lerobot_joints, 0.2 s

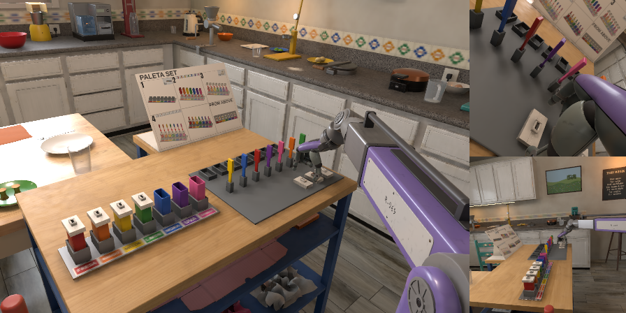R joints 40 88 134 27 -62 -49, 631 -375 51, 0 0 -100, 100 3 0, 42, tips 15 6 122, 16 90 122, 6 36 86, -8 32 78, -18 32 70. Torso joints 636. Base. Camera 39 409 589, 68 -57 -46, -62 -78 4
{"j1.pos": 40.0, "j2.pos": 87.8, "j3.pos": 133.9, "j4.pos": 27.2, "j5.pos": -61.6, "j6.pos": -49.3, "grip.pos": 45, "thumb_x.pos": 15.3, "thumb_y.pos": 5.5, "thumb_z.pos": 121.8, "index_x.pos": 15.5, "index_y.pos": 89.6, "index_z.pos": 122.2, "middle_x.pos": 6.2, "middle_y.pos": 36.0, "middle_z.pos": 86.2, "ring_x.pos": -8.5, "ring_y.pos": 31.6, "ring_z.pos": 78.3, "little_x.pos": -18.1, "little_y.pos": 32.1, "little_z.pos": 70.3, "t1.pos": 636.5, "forward.pos": 0.0, "left.pos": 0.0, "turn_left.pos": 0.0}

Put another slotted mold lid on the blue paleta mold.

{"j1.pos": 39.9, "j2.pos": 85.9, "j3.pos": 137.1, "j4.pos": 27.6, "j5.pos": -60.0, "j6.pos": -50.3, "grip.pos": 42, "thumb_x.pos": 15.3, "thumb_y.pos": 8.0, "thumb_z.pos": 121.8, "index_x.pos": 15.5, "index_y.pos": 86.1, "index_z.pos": 122.7, "middle_x.pos": 5.9, "middle_y.pos": 36.0, "middle_z.pos": 86.0, "ring_x.pos": -8.6, "ring_y.pos": 31.6, "ring_z.pos": 77.8, "little_x.pos": -18.3, "little_y.pos": 32.4, "little_z.pos": 70.9, "t1.pos": 636.5, "forward.pos": 0.0, "left.pos": 0.1, "turn_left.pos": 0.0}
